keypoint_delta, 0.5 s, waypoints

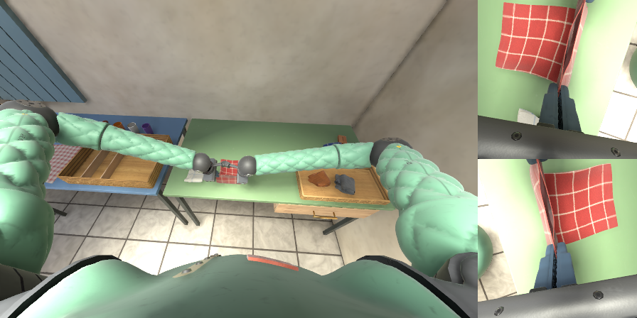R 0 753 457, -19 93 32, 6 -31 95, 2. L -121 756 468, 22 93 29, -6 30 -95, 2. Base. Head 0 52. Camera 1667, 0 79 61, 100 0 0

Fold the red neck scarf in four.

R501480544500505462499514455 L501477542501504464500512457 B500500500 E501500
